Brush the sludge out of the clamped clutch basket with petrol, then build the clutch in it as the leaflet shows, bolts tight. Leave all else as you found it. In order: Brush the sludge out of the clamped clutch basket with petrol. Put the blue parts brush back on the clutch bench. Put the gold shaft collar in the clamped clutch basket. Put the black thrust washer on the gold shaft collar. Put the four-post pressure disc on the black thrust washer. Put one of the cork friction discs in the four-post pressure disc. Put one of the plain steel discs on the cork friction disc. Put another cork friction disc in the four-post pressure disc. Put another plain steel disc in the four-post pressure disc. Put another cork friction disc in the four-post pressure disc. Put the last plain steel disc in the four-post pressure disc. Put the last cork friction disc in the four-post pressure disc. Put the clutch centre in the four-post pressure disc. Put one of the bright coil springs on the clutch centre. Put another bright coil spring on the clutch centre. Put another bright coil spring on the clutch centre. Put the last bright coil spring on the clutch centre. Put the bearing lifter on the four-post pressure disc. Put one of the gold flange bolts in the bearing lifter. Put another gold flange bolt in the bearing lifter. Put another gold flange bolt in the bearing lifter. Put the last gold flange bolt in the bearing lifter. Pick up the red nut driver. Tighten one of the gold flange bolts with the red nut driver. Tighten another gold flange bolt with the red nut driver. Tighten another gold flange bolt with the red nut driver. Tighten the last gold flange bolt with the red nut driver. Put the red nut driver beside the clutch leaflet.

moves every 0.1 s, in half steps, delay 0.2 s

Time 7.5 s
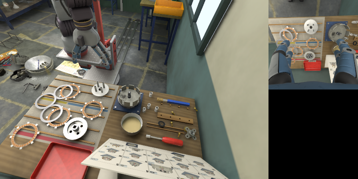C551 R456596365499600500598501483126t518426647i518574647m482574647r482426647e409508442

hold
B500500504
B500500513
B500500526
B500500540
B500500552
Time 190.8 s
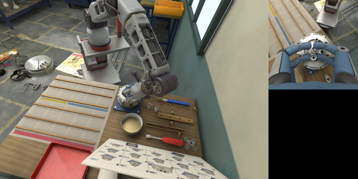C551 R498634355451575544567501574003t518489628i518508627m482515630r482486630e485547399

Rt500493503i500510504m500503501r500496501
Rm500503501r500496501
Rt500497501m500503501
hold
Ri500501500m500501500
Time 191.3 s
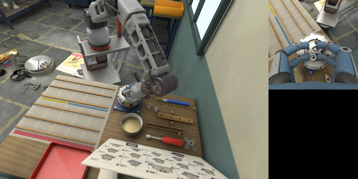C551 R498634355451575544567501574018t518483631i518516630m482517630r482483630e485547399

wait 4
R502478499t500499500i500501500m500501500r500499500
R508458500497498497500
R536460494492490486500
R566482489485484477500
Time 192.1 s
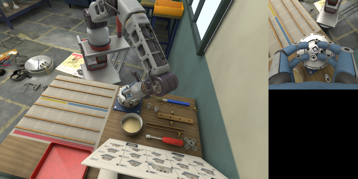C551 R498633355451575544567501574021t518481631i518518631m482519631r482481631e485546400

R579514485482482474500
R579544485483482476500
R566566489486484479500
R550574494487488483500
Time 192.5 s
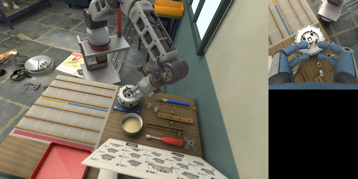C551 R508628353457583534561499579023t518481631i518519631m482520631r482481631e487541404

R527566494490492488500
R512548499494494493500
R502526499
R502512499
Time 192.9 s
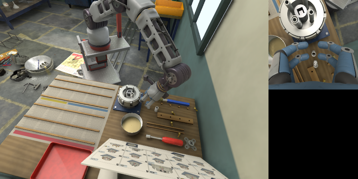C551 R521644350466592520552500586023t518481631i518519631m482520631r482481631e492545405

hold
hold
hold
hold
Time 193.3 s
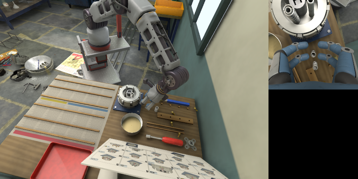C551 R522648350467593519550500586023t518481631i518519631m482520631r482481631e493546404

hold
R500512500
R499526498501500498500
R499530498
R500526500
